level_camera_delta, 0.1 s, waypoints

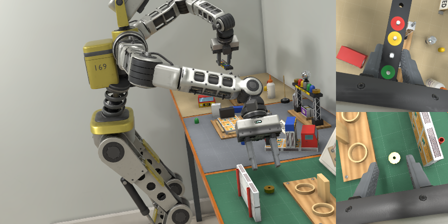R 185 475 1014, 2 78 -63, -100 0 -4, 47. L 196 366 1865, -5 85 52, 100 0 10, 31. Base. Camera 542, -4 29 96, 99 14 0

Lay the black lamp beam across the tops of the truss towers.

R500499500 L503506496499501500497 B500500500
